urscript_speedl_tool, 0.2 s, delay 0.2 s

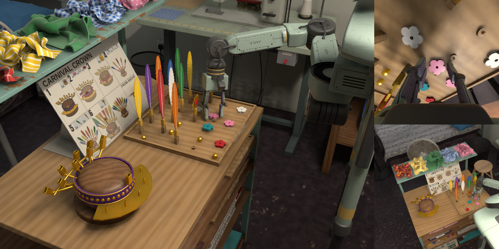R 104 844 1345, -2 98 -19, 97 7 23, 48. Base. Camera 874, 0 56 83, 100 -1 0

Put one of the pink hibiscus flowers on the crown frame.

speedl(in_tool([0.000, 0.000, 0.000, 0.00, 0.00, 0.00]), a=5)
rq_move(242)
set_base([0.000, 0.000, 0.00])
